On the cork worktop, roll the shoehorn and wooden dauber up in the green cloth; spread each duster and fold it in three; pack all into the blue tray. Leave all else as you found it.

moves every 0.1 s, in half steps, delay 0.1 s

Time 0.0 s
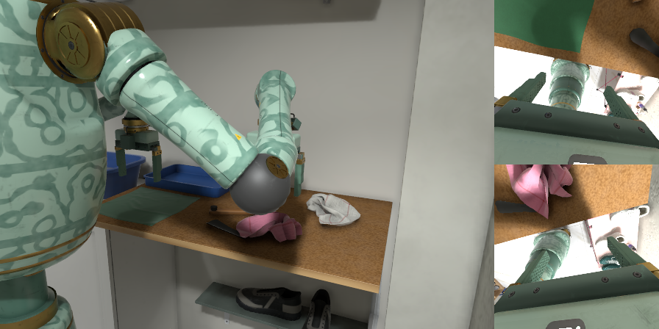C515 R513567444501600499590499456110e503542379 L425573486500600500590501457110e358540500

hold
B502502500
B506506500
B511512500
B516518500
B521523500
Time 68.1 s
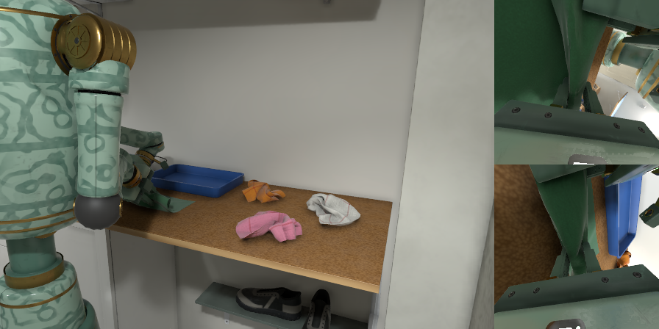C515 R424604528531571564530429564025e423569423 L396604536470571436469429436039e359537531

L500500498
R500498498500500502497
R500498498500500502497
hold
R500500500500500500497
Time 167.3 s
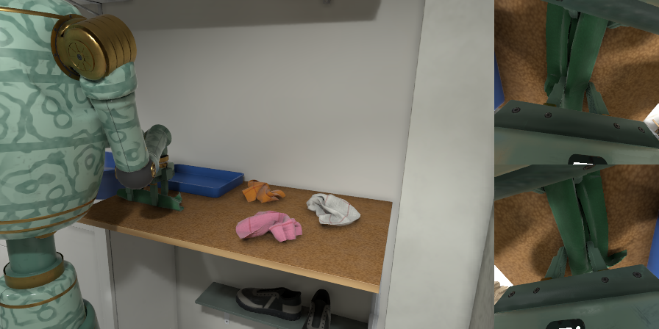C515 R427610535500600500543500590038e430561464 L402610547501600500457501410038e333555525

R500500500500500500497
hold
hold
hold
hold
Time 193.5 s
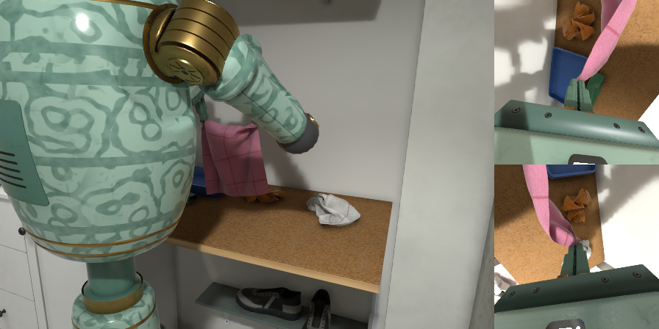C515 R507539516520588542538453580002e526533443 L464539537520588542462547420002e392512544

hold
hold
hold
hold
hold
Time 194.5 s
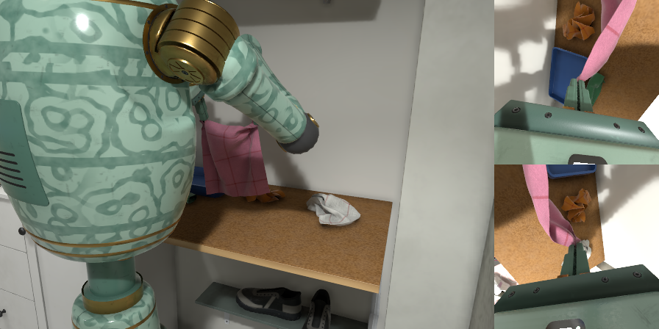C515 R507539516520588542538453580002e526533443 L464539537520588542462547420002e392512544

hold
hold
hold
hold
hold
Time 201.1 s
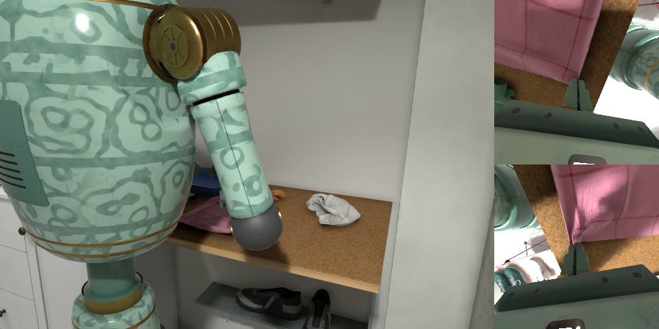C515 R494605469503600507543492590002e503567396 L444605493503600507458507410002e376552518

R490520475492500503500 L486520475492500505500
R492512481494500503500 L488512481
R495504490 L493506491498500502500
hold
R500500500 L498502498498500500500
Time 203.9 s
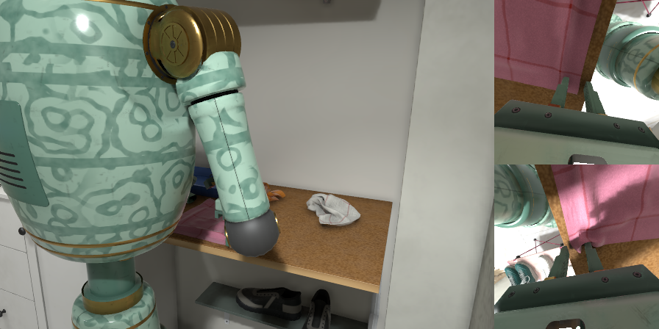C515 R491609462500600500543500590030e502567392 L441608486500600500457500410030e374554515

R500464496500496500500 L498464496500504502500
R500462502498492500500 L502460504500510502500
R503460512498484500500 L505458510500516500500
R508456517500476500500 L507456515500524500500
R508454521500470500500 L510456521500530500500
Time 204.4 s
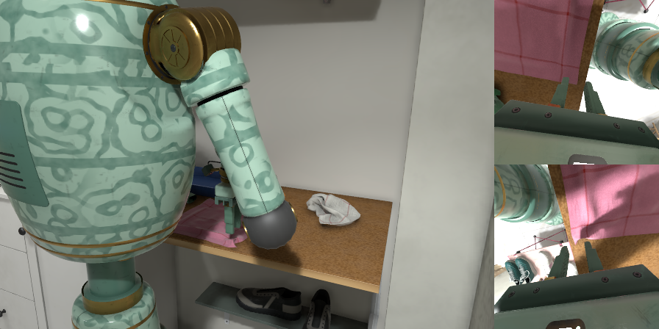C515 R491599462500600500537500593030e510564396 L440598487500600500451500413030e377551520

R508454523500464500500 L512456523500534500500
R508458525500462502500e548466546 L512458525500536500500e514478523
R510462527500464502500e542466545 L512462527500538500500e514478519
R510468527500466500500e532472539 L512468527500536502500e512480519
R510474527500468500500 L512474525500532502500
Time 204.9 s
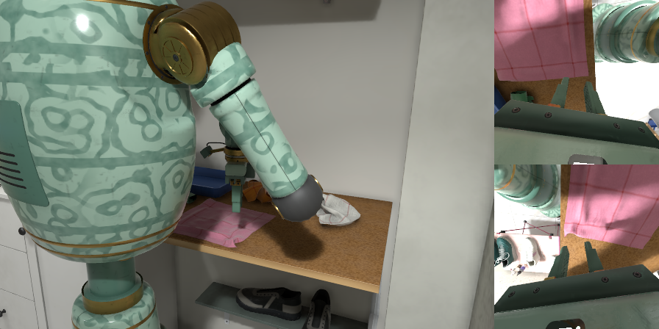C515 R493587469500600500506500600030e523556408 L444587493500600500426500433030e381544526

R510478527500470500500 L514480525500530500500
R511482529500472500500 L514484527500528500500
R511486531500472500500e502488528 L515486529500528500500
R511486533500470500500e496492526 L517486531500530500500
R511486533500470500500e494494527 L517488533500530500500
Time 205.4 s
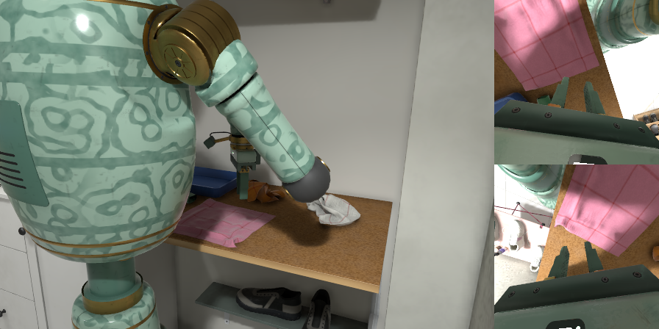C515 R497582477500600500477501597030e527551417 L447581500500600500410500456030e383540530

R513488535502470500500e496494526 L517488533500530498500
R515490537502470500500e496492526 L517488533500530498500
R515488535500470500500e494492527 L519490533502528500500
R513488533500472500500e492492527 L519490533502528500500
R511492531502474500500e494492525 L517492531500526500500
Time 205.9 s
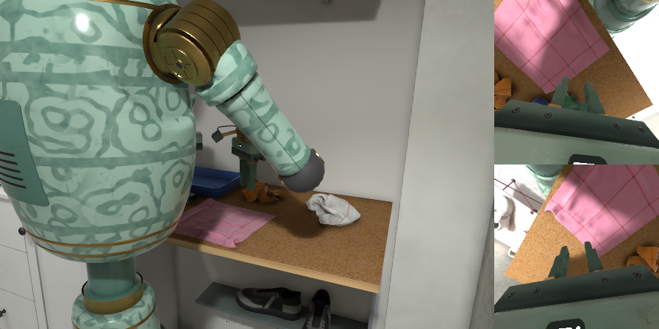C515 R500579487500600499451500587030e525549424 L452578510500600500401500483030e385539531

R511492531502476500500e494492523 L514492527500524500500
R510492527500478500500e492494521 L512492525500522500500
R508494521500482500500 L512494521502518500500
R505496516502486500500 L509496515502514498500
R503496512502490500500 L505496510500510498500
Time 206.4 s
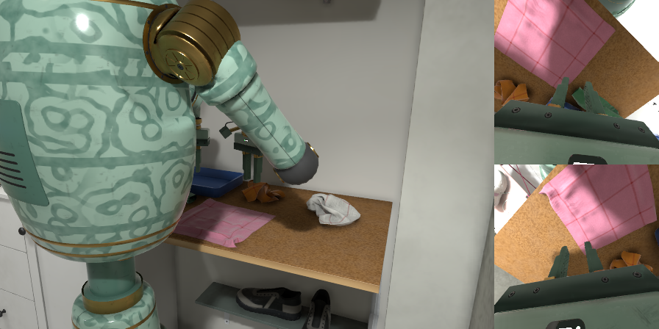C515 R503577494500600499433500574030e523546430 L456577517499600500400499505030e388538531

L502498504500504500500
hold
hold
hold
R507510509500496500500 L505510512500506500500
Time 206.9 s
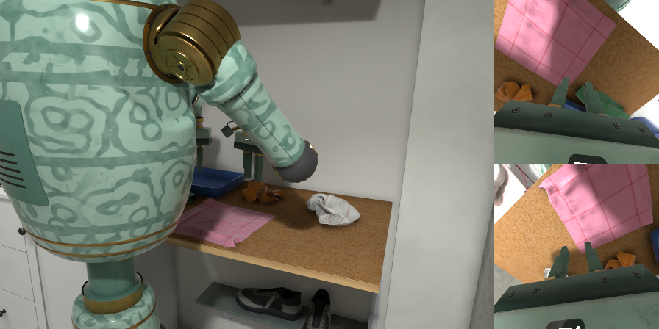C515 R504577496500600500430500571030e523546431 L457576518500600500400500509030e388538531

R512522521500492500500e475514510 L512522523500512500500
R515530531500490500500e461520515 L519530533500516500500
R517534537500486500500e457518518 L521534538500520500500
R519536538502484498500e452514522 L524538542500522500500
R519540538502486498500e448514523 L524540542502522498500
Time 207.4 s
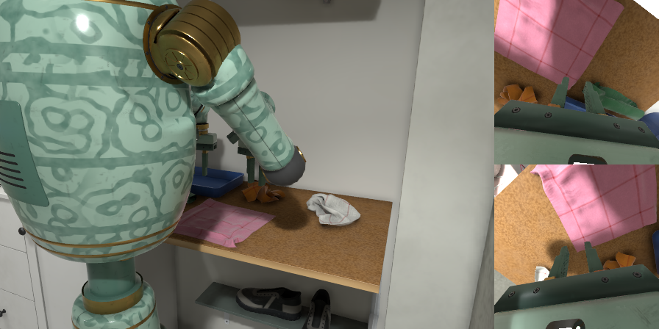C515 R507583502499600499424500566030e516549434 L461582525499600499402500521030e390542528

R519542536502486498500e446510525 L524542540502522498500
R517542533502486500500e450506524 L521542536502520500500
R515542529502488500500e454502522 L521542532502518500500
R514544525502490498500e456500522 L518544527502516498500
R512546521502492498500e460498522 L514546523502512498500
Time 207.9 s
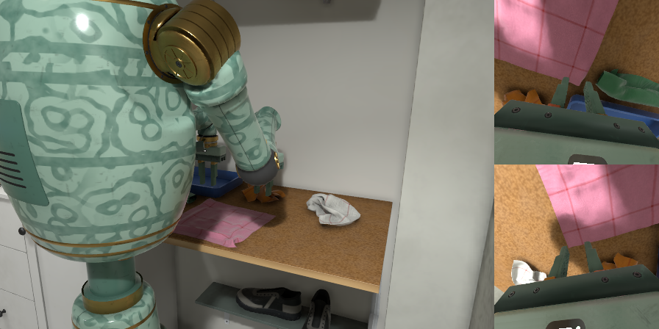C515 R512594511499600499417500555030e503551441 L467594535499600499408499539030e397546523

R508548517500492498500 L512548521502510498500
R505544514500492498500 L512542519502510500500
R505532512 L509532513500508500500
R505518506502498500500 L505518508
hold
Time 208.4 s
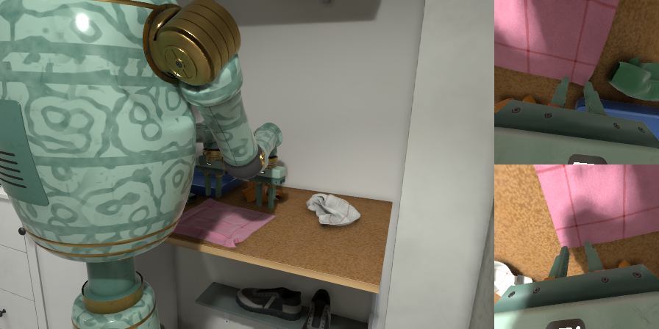C515 R514606516500600499413501549030e496549446 L470606541499600500412500548030e401547520

hold
R500498500 L500498498
hold
hold
R500504498 L500506498
R500510498 L500512496
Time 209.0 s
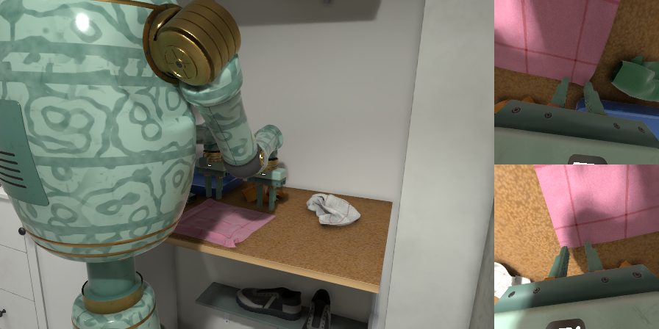C515 R514607516500600500413500549030e496549447 L470606541500600500413500549030e402548520

R502516496 L500516496
R502518496 L500516498
R502516496 L500516496
R502512498502500500500 L500514496
L500506500
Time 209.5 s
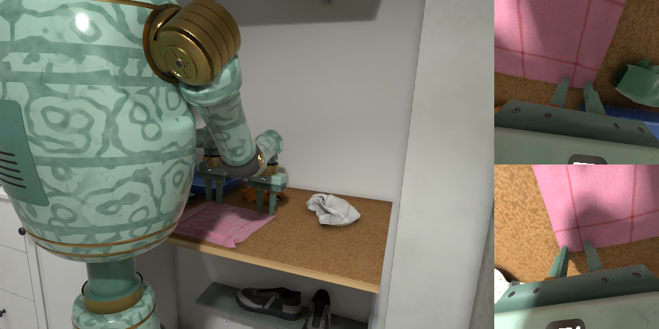C515 R515611515500600500413500549030e496549446 L470610540500600500413500549030e402548519

R500502498 L500502500
hold
hold
L500502500500500498500
hold
hold
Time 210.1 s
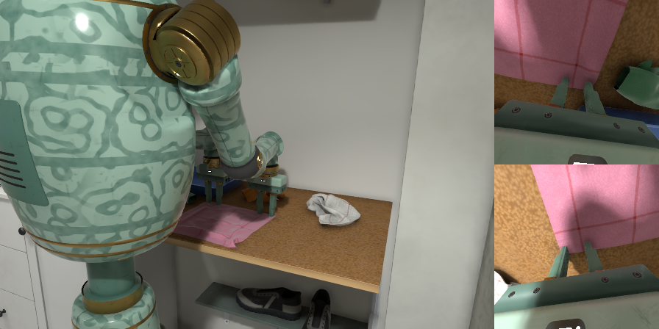C515 R515612515500600500413500549030e495549446 L470611540500600500413500549030e402549518

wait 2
R498502500500500500496 L502502498500500500496
R496502502 L504502498
R494500503500500500496 L506502497500500498496
R494500503 L508502495
R494500503500500500496 L508502495500500500496
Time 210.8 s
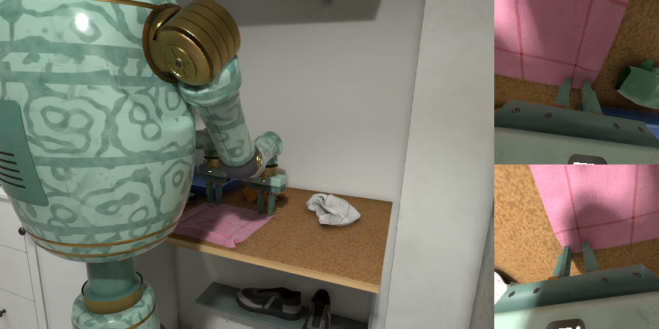C515 R514612516500600500413500549022e495549446 L471611540500600501413500548022e403549518

R494500503 L508502495
R494500503500500500496 L508502495498500498496
R492500505 L507502493498500498500
R492500505500500500496 L505502494500500500496
R494500503 L506502495
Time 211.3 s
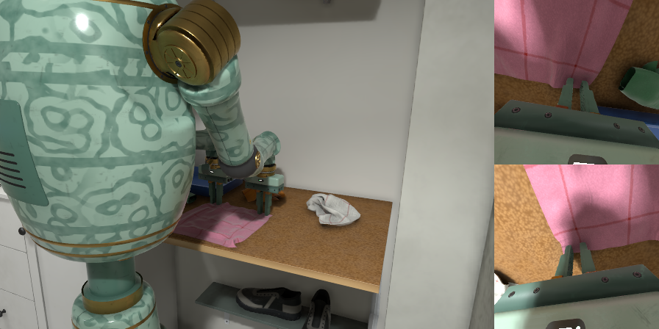C515 R513612516501600500413500549015e494549447 L472611539500600500412500548015e404548518

R498500500500500500497 L504502498498500498497
hold
R500500500500500500497 L500502498500500500497
hold
hold
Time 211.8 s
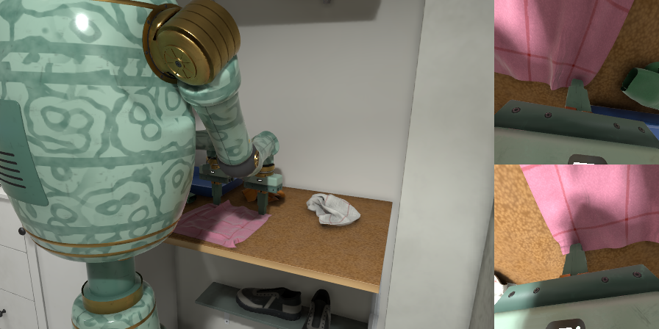C515 R512612517501600500413501549000e494549447 L473611539500600500412500548000e405548518

R504502498500500500532 L498502500500500500532
R506502495 L492502501
R509502493 L488504503
R509504491 L486504505
R509504491 L486504505
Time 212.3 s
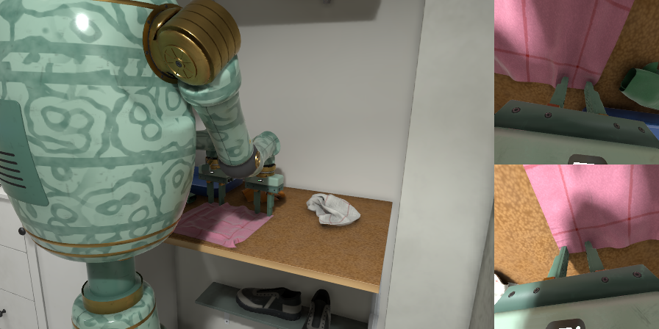C515 R513612516501600500413500549032e494549447 L472611539500600501413500549032e404549518

R507504491 L488506505
R505504494 L492506503
hold
hold
R500504500500500498493 L498506500500500502493
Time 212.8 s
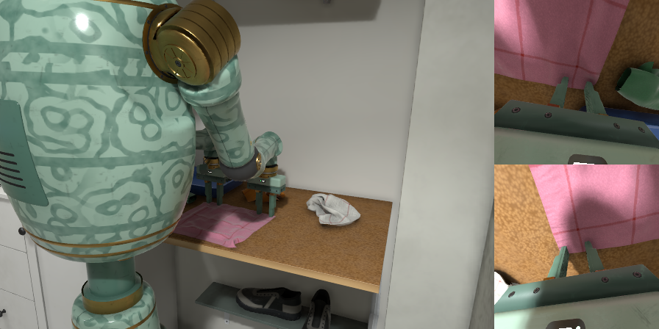C515 R514612515500600500413500549032e495550446 L471611540500600501413500549032e402549518

R498504500 L500506498
R496504502498500500493 L504504496498500500493
R494504503 L506504495
R494504503500500500493 L506504495498500498493
R494504503 L507504493
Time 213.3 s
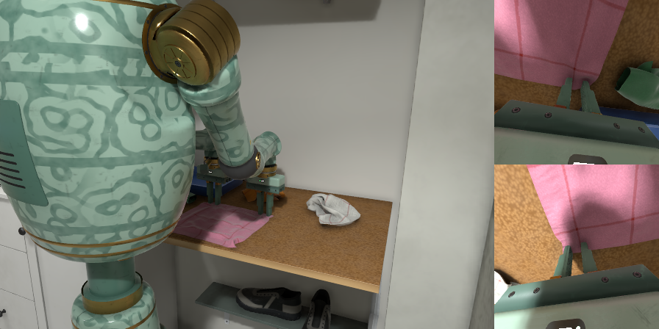C515 R514612515501600499413501549018e494549446 L471611540499600501413498549018e403549518

R494504503500500500496 L507504493500500500496
R492504503 L508506495
R492504503500500502497 L508506495498500498497
L506504495498500498500
R496504502 L504504496
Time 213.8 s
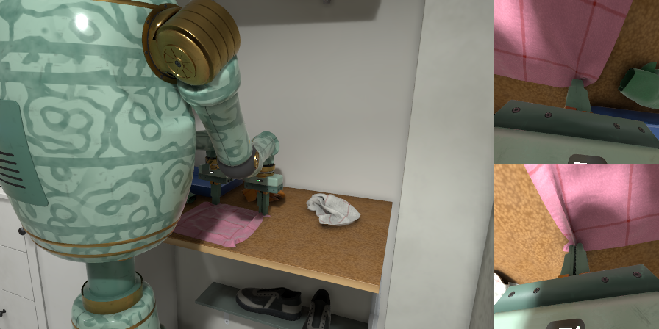C515 R512612516501600500413501549002e494549447 L472611539499600501413499549000e404549518

R496504500500500500500
hold
R498504500500500500504
hold
L502506498498500500534
L498504500
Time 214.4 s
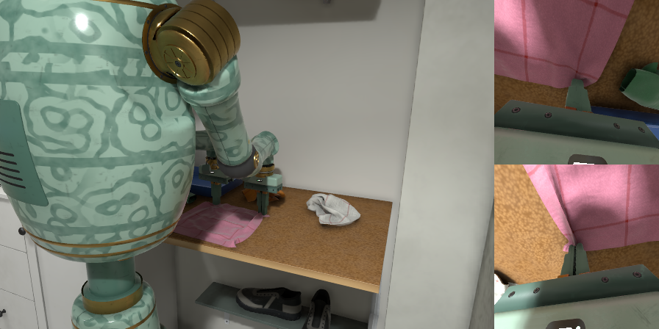C515 R512612516501600500413501549002e493549447 L473611539499600501413499549000e404549518

L496504500500500500500
L488504505
L486504505
L486504505500500502500
L488504505
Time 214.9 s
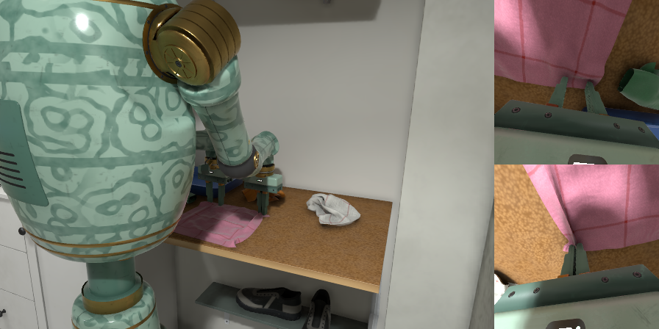C515 R512612516501600500413501549002e493549447 L472611539499600501413499549034e403549518

L490504505500498502500
L490504505
L492504503500500502500
hold
hold
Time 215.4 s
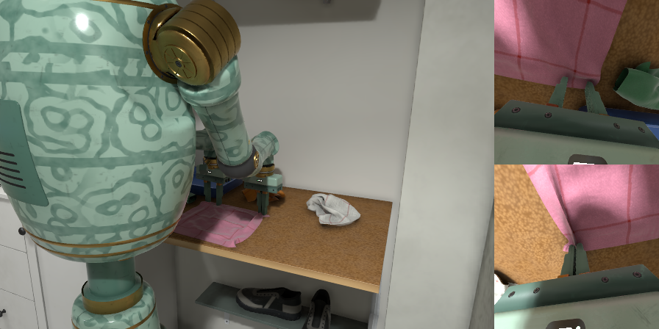C515 R512612516501600500413501549002e493549447 L470611540498600501413498549034e402549518

L498504500500500502493
L500504500
L502504498500500500493
L504504498
L504504496500500500493
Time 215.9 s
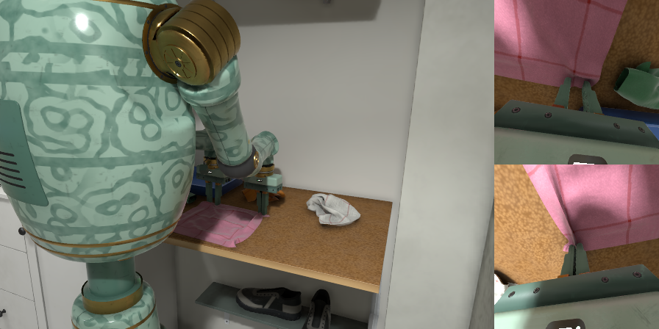C515 R512612516501600500413501549002e493549447 L470611539498600502413498549023e403549518

L506504495
L508504495498500500494
L508504495
L508504495500500500497
L506504495
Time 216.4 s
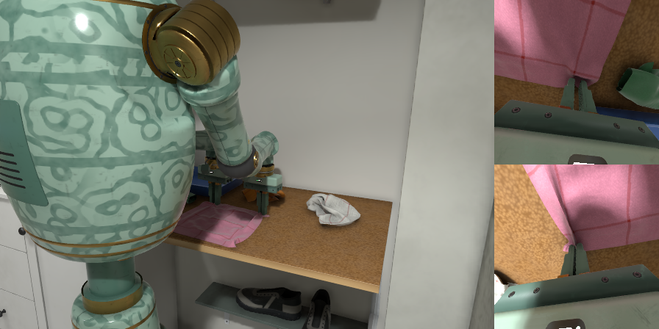C515 R512612516501600500413501549002e493549447 L472611539498600501413497549004e404548518

L504504496500500500497
hold
hold
L498502498498500500540
L496500500498500498540
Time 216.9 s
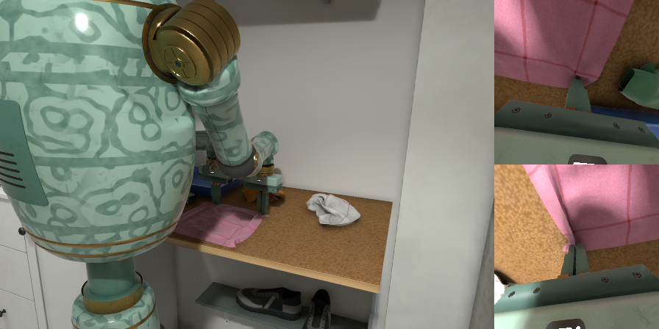C515 R512612516501600500413501549002e493549447 L472611539497600502413497549000e405548518

L494498503498500498540
L492496503500500498518
L494494501
L498494500
L500492500
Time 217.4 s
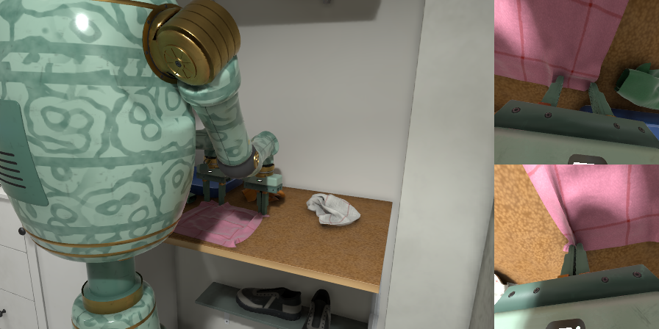C515 R512612516501600500413501549002e493549447 L471610539499600501413498549048e402549518

L502490500
L502492498
L502494498
L500496500498500500500
hold
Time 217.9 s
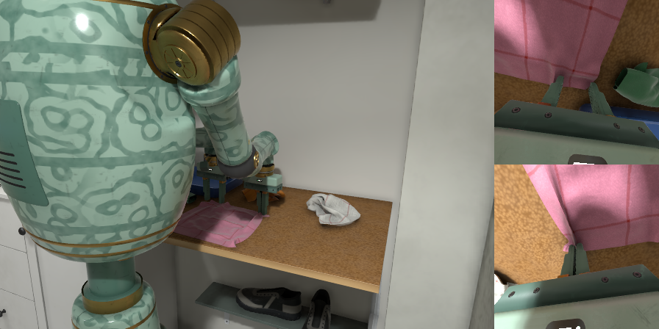C515 R512612516501600500413501549002e493549447 L471608538499600501413498549048e402548519

hold
hold
L502504498
L504506498
L506510499
L506510499
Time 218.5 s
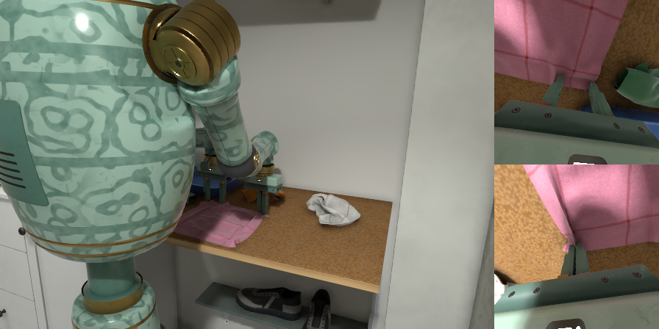C515 R512612516501600500413501549002e493549447 L471609538499600500413499549048e403548518

L506510499
L504508500
hold
hold
hold
L502500498500500500493
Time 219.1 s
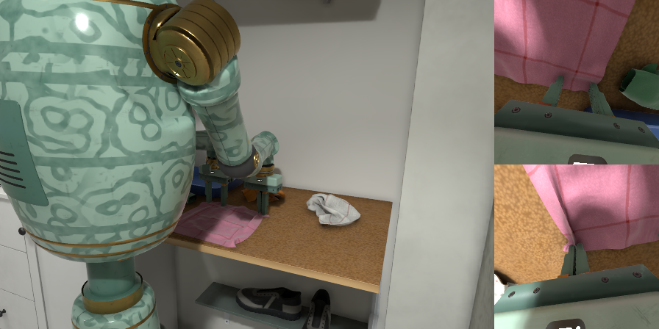C515 R512612516501600500413501549002e493549447 L473611538499600501413499549048e404548518

L504500498
L506500497500500500493
L506500497
L506500497500500500493
L506500497
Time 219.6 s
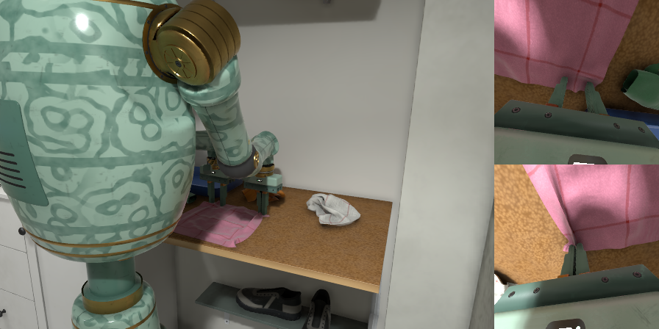C515 R512612516501600500413501549002e493549447 L474611538499600500413499549034e405548517

L504500496500500500493
L504500496
L504500498500500500493
L506500497
L504500500500500500495
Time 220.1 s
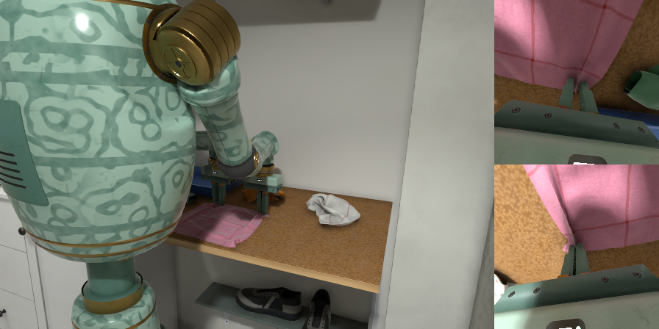C515 R512612516501600500413501549002e493549447 L475611537499600500413499549013e406548517

hold
L500500500500500500497
hold
hold
R498496498504500500500 L498492498504500498500
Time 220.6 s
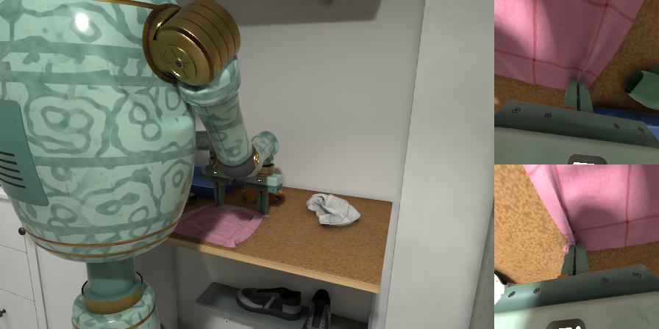C515 R512612516501600500413501549002e493549447 L475611537499600500413499549002e407548517

R498486496508500497500 L498484496507500493497
R497474492510500495500 L495478494509500493500
R495470490512500495500e501526466 L495474490509500493500
R493468487513500493500 L493470489513500491504
R490468483515500493500 L490468483515500491500
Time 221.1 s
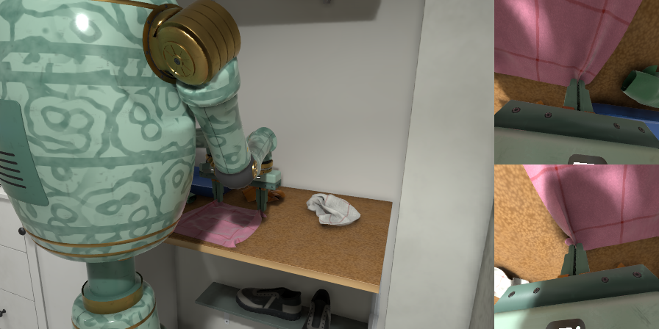C515 R511607515504600507413500549002e493554441 L475607536504600507413500549002e402550518

R488468477517500490500 L486468477517500490500e465516491
R483468471519500488500 L484468473519500490500
R483478467519500488500 L483476469521500490500
R481488469521500488500 L481488469521500490500
R483494467521500488500 L481494467521500488500
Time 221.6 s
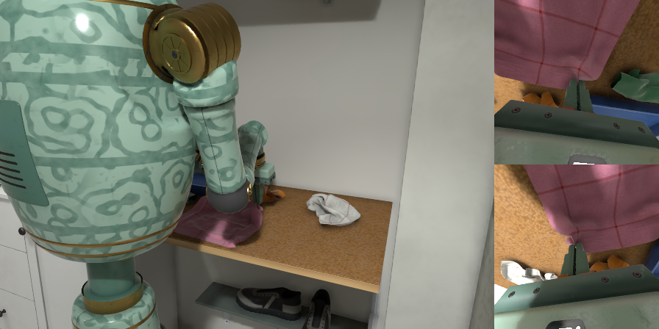C515 R508599509513596524413500549002e489563427 L471599529513596524413500549002e392553516

R481496466521500488500 L481496466521500488500
R481498464521500488500 L481496466523500488500
R483498465521500488500e468514427 L481498466523500488500
R483500467521502488500e470510426 L481500466521500488500
R481504467521502488500 L481504467521500488500
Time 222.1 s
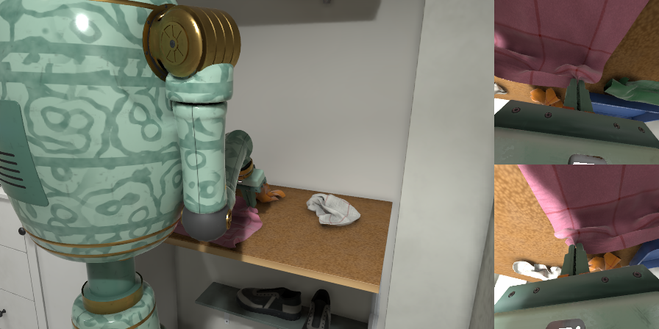C515 R503598499523587542412500548002e479569408 L466597520524587543413500549002e383557511

R483512467521500488500 L481512469519500488500
R483520469521500488500 L483520469519500488500
R486526473519500488500 L485526471519500490500
R486528475517500490500 L486528475517500492500
R488526479513500493500 L490526481513500493500
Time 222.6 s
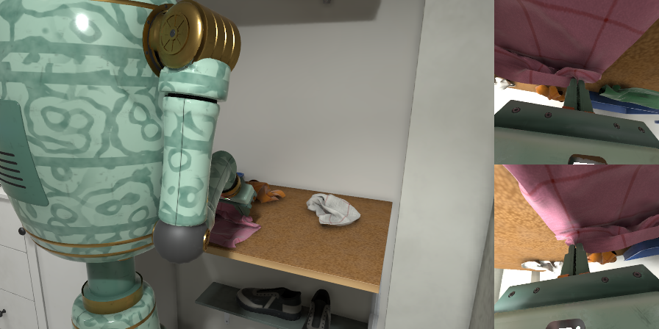C515 R498602491533575558413500549002e471569388 L461601512532575558413500549002e376560505

R491524485509500493500 L490524483509500493500
R493522489508500495500 L493520487508500495500
R495518490506500497500 L495518492506500497500
R499510494504500498500 L498510496
hold
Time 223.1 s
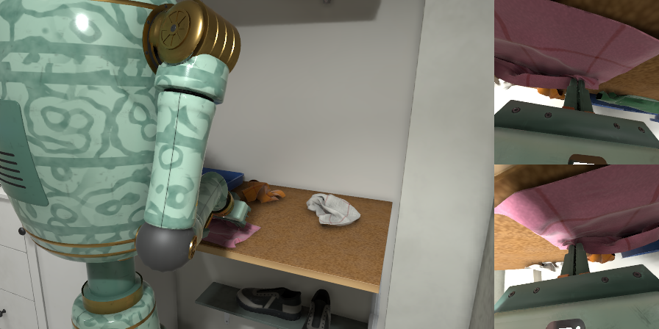C515 R495608487536567565413500549002e467567380 L459607508536567565413500549002e374562502

R500500500
L500500500
hold
hold
R500500500500500500540 L500500500500500500540
R500500500500500500540 L500500500500500500540
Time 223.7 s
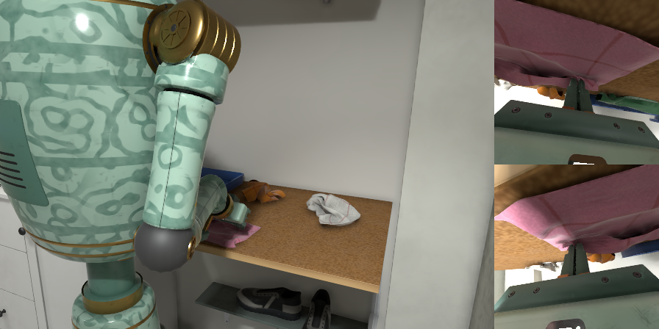C515 R496608487537567565413500549002e467567380 L459608508536567565413500549002e374562502

R500498500500500500540 L500500500500500500540
R500498500500500500518 L500498498500500500519
hold
hold
L500500500
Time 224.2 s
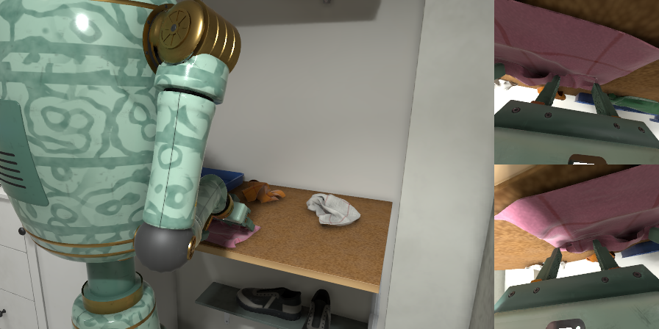C515 R496608487537567565413500549060e467567380 L459608507536567565413500549060e374562502

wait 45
R499494506494500503500 L500494504494500503500
R497490512489500507500 L503490510488500505500
R498488518485500509500 L505490514485500509500
R500492520481500512500 L507490515483500512500
R508498527477500514500 L512498525477500512500
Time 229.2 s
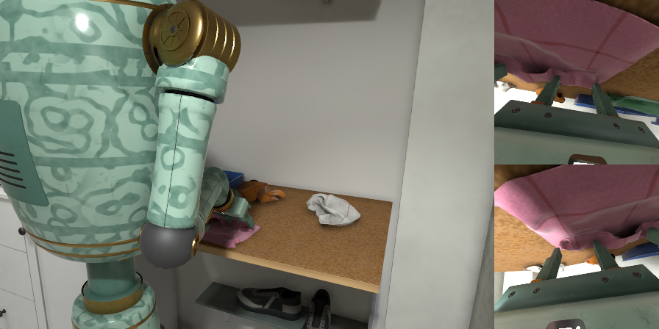C515 R495607489534573560413500549060e468568385 L459607509533573560413500549060e375561503

R515504531475500514500 L517504531473500514500
R510512519479498512500 L512512519479500512500
R498516500485498509500 L500516498485500507500
R490510483492500505500 L490510483
R488502477 L488502477498500502500
